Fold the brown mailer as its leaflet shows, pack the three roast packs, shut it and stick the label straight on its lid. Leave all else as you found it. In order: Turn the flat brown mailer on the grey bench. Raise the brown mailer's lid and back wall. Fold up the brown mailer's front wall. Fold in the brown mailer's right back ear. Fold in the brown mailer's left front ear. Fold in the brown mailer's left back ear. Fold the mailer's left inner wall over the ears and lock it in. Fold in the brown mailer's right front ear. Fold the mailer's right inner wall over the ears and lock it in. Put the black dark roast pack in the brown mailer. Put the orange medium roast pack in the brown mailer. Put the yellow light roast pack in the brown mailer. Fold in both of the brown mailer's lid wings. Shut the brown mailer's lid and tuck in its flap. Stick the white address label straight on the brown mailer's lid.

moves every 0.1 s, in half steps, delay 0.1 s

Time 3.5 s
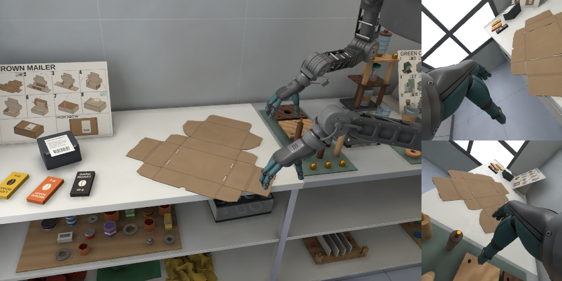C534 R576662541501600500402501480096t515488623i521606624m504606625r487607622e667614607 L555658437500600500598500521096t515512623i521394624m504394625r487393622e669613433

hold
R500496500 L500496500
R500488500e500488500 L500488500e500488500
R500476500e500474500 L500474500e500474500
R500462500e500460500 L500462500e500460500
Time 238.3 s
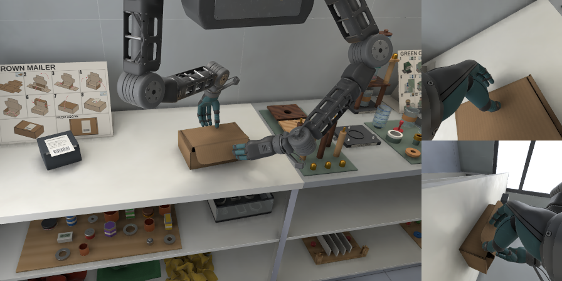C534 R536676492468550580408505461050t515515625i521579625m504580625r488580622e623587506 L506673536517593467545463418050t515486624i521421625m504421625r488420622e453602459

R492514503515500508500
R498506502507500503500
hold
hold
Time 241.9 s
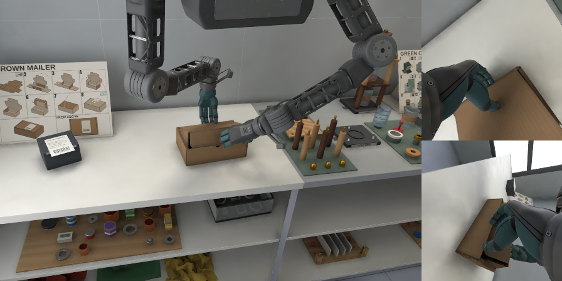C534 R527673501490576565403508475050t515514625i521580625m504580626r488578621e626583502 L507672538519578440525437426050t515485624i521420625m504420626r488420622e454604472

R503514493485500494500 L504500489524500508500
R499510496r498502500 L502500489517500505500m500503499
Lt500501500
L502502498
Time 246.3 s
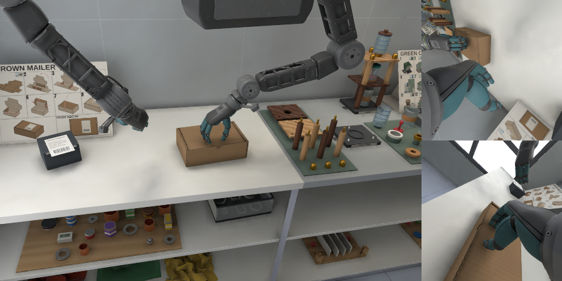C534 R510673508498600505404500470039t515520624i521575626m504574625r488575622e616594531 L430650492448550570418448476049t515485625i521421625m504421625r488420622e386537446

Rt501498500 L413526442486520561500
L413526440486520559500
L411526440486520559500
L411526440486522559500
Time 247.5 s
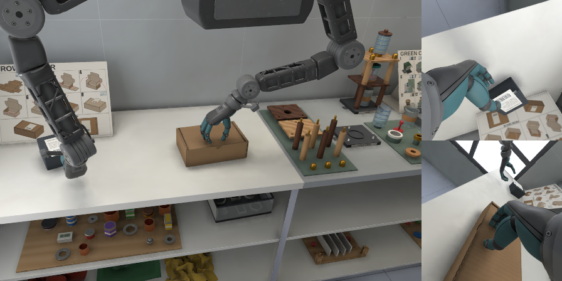C534 R510673508499600505405500470039t515520625i521573625m504574625r488575622e616594531 L385672471446516583491401514049t515485625i521421625m504421625r488420622e393552442

hold
R506512499t501497501
L500500502t500494500i500506500m500506500r500506500
L492502515t500497500i500502500m500501500r500507500
Ri500501500 L483504531t501487498i500507499m500503499r500506500
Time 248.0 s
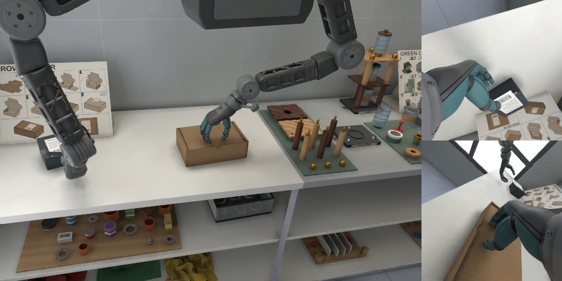C534 R510673508498600505405500470040t515519624i521574625m504574625r488575622e616594531 L385673472446517582491401514047t515484625i521422625m504422625r488421622e393553442

L478506540t500495500i500505500m500505500r500505500
L478508536t500497500m500504500r500505500
Ri500501500 L479506532t499499501i500504501m500504501
Rt502497500 L482504525t500498500i500501500m500501500
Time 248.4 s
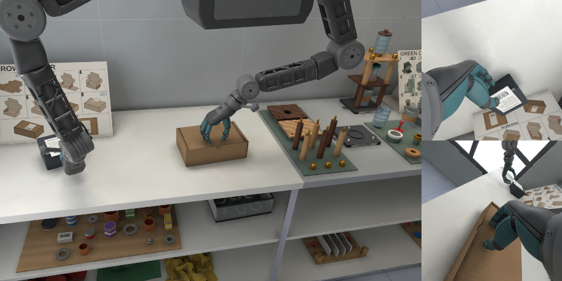C534 R510673508499600505405500470039t515520624i521574625m504574625r488575622e616594531 L381674479446517582491401514033t516476624i521429625m504428625r488429622e393553444

L487502518t501487497i500507498m500504499
L492500513t500499500i500501500m500503500
Rt502497501 L497500507
Ri500502501 L498500502
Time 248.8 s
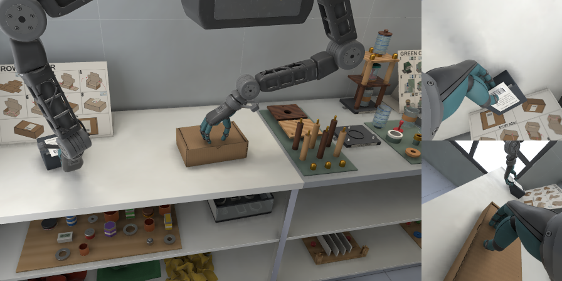C534 R510673508498600505405500470040t515519624i521574625m504574625r488575622e616594531 L378674483446517582491401514021t516469623i521434625m504431625r488431622e392553445

hold
Lt500501500
Lt500495500i500506500m500505500r500505500
hold
Lt500495500i500506500m500505500r500505500
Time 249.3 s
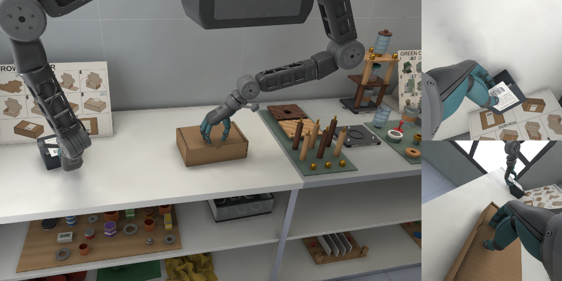C534 R510673508498600505405500470040t515519624i521574626m504574625r488575622e616594531 L378674483446517582491401514022t515472625i521435626m504434626r488434622e392553445

Lt500495500i500506500m500505500r500505500
Ri500503500 Lt500495500i500506500m500505500r500505500
Lt500495500i500507500m500505500r500506500
Lt500495500i500507500m500506500r500506500
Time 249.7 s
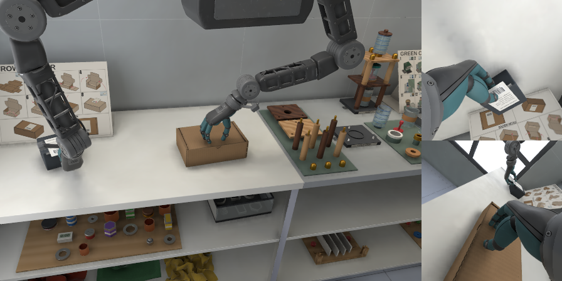C534 R510673508498600505405500470040t515519624i521574626m504574625r488575622e616594531 L378674483446517582491401514009t515466625i521442626m504441626r488440622e392553445

Rt503496501 Lt500495500i500506500m500506500r500506500
Lt500495500m500506500r500506500
Lt500495500i500503499
Ri501501500 Lt500495498i499506498m500501499r500506500
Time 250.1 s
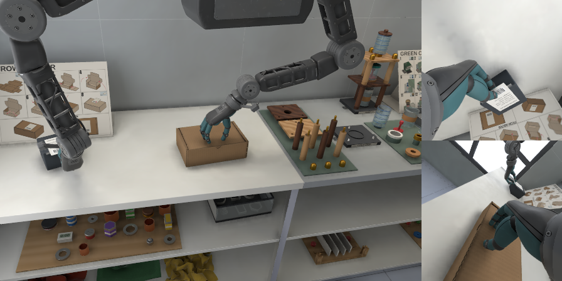C534 R510673508498600505405500470040t515519625i521575626m504574625r488575622e616594531 L378674483446517582491401514000t515461625i521448626m504448626r488448622e392553445

Lt501490496i499508497m500502498
R506512499t502496500 L500498500t501486494i499510496m500503497
R504506499 L502488498
R502498498i500499500 L505476493t501486495i499511496m500504499
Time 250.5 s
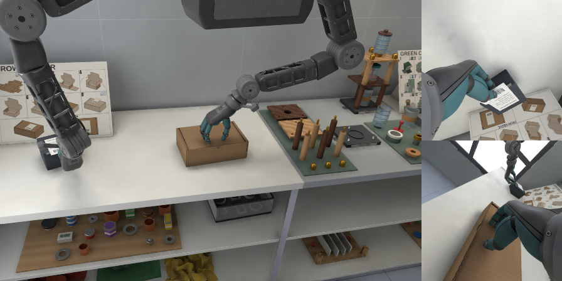C534 R510673508499600505405500470041t515519624i522576625m504574625r488575622e616594531 L378674483446517582491401514000t515460624i521449626m504448625r488452622e392553445

R500488498i499500500 L510464486m500504499
R500476500t499500500 L516454477
R505470519494500499500t499507499i499497499m500499500 L527436469
R515468540487500496500t498501500i500499500m500501501 L545426466500502500500
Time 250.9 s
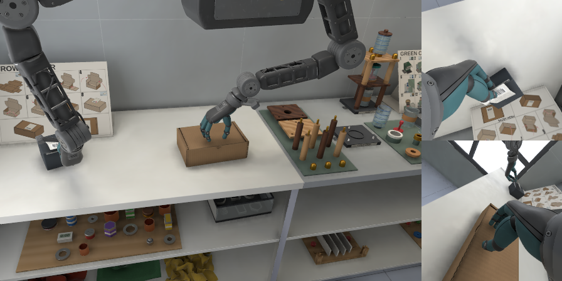C534 R510669508498600505405500470043t516516625i521575625m504574625r488575622e616594531 L380666480446517582491401514000t515460624i521450626m504448625r488453622e390547445

R528466560485500494500t499505499i500497500m500499500 L573440486498504500500
R544466570487500496500t499499500i500501500m500501500 L593466511498508500500
R559472573i500501500 L610486524498508498500
R565478572 L610492528498508498500
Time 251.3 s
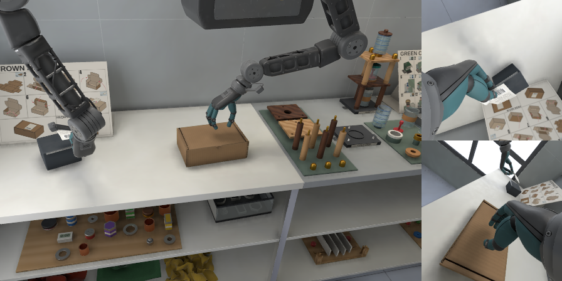C534 R516663520501600496405500470039t515520624i521573625m504574625r488575622e621588543 L395656478449519584491402517000t515460624i521450626m504448625r488453622e387539445

R566482568 L611492530498508498500
R566482568 L609492530498510498500
R556484557 L609492532498510498500e517542493
R542488544 L609492530498508498500
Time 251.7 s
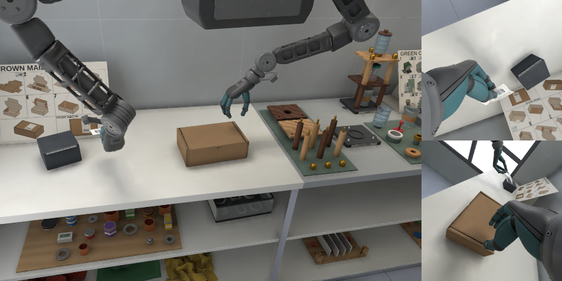C534 R530658534501600496404500470041t515519624i521574625m504575625r488575622e632575553 L418654484454521586491402519000t515460624i521450625m504448625r488453622e390545443

R522496523 L607492531498508498500
L608492528496508499500
L608492528498510498500
R498500500 L609492530498510498500
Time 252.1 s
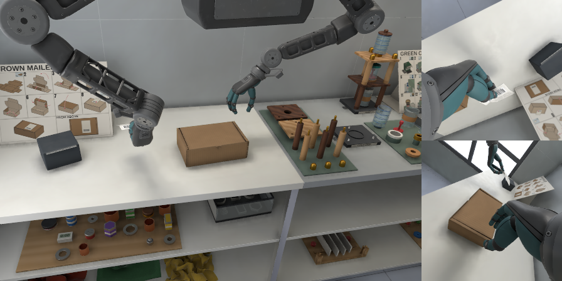C534 R534657538501600496404500470041t515519624i521574625m504575625r488575622e635568556 L440652490459524588491403522000t515460624i521450625m504448625r488453622e395556441

L609492530498508498500
L609492530496508499500
L607492531496508499500
L607492531497508496500
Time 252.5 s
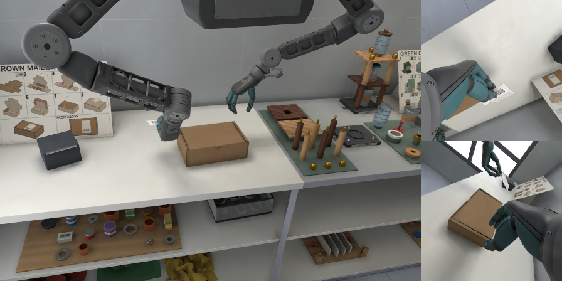C534 R534657538501600496404500470041t515519624i521574625m504575625r488575622e635569556 L462651497465526590492404525000t515460624i521450625m504448625r488453622e405569439

L607492533497508496500e566564505
L607494533496510499500e573564510
L606498539494506499500e582564515
L605504543493502497500
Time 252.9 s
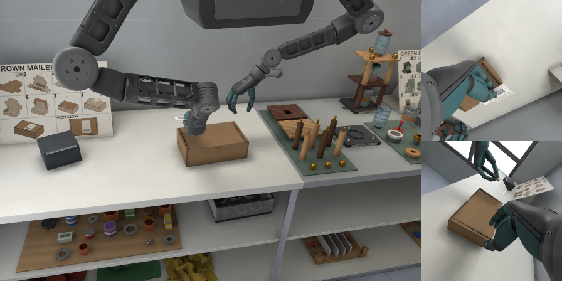C534 R534657538501600496404500470041t515519624i521574625m504575625r488575622e635569556 L484650503471529591492404528000t515460624i521450625m504448625r488453622e419582439

L604506550491502495500
L599508548491502497500
L582508543491500497500
L562506532493500497500
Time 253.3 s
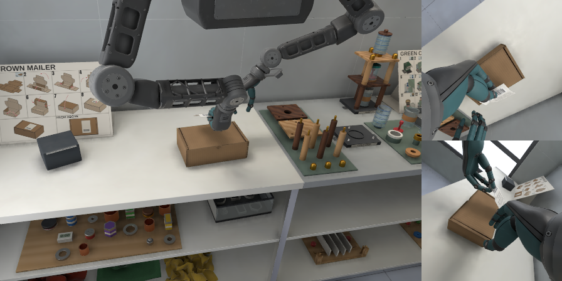C534 R534657538501600496404500470041t515519624i521574625m504575625r488575622e635569556 L505651513472535589490406533000t515460624i521450625m504448625r488453622e438593443

L532504519i499509497
L511502506
hold
hold
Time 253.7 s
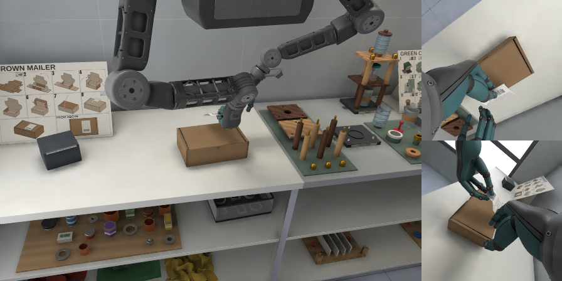C534 R534657538501600496404500470041t515519624i521574625m504575625r488575622e635569556 L511652516472537589489407536000t515460624i520450625m504448625r488453622e447597446

R497500496 L498516498494496499500t502482493i500510496m501505497
R495502493 L498532498489492496500t503473487i499515493m501508495
R490504489 L499538496487492496500t504471486i498516493
R488504490 L503538491489496496500t504470485
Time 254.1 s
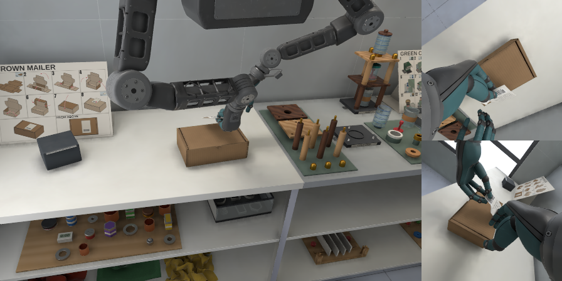C534 R533658537501600496404500470041t515519624i521574625m504575625r488575622e635569556 L511656516470542586486409539000t515460624i521451625m505448625r488453622e448597447

R488504488 L506534485491500495500
R488502488 L505532481491500497500
R490502489 L505526479491500497500
R493502493 L507520481
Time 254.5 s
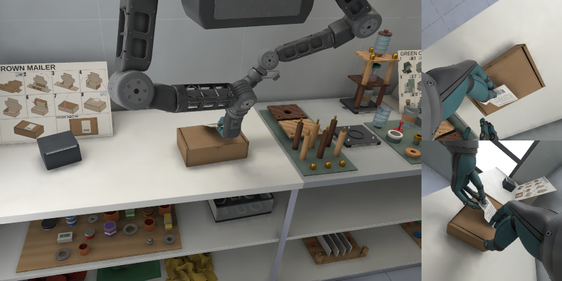C534 R531658535501600496404500470041t515519624i521574625m504575625r488575622e633572554 L512663512470548582484412545000t515459624i522451625m505448625r488453622e449597447

R495502497 L506514485498500498500
L504508489
L501504496
hold
